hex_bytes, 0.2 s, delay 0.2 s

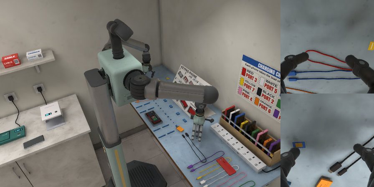R 288 1178 1111, -4 99 -10, -34 -10 -94, 96, tips 0 -59 145, 23 103 129, 0 55 146, -23 100 131. L -41 1142 1806, 0 100 1, 91 0 42, 63, tips 0 41 139, 23 -103 129, 0 -40 141, -23 -102 129. Base. Camera 2066, -6 59 81, 99 10 0

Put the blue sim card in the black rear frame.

80279A8038467F682775680083E8078008008008007A97968008008008008008008008008007F0800800800800800800800800800800800800800800800
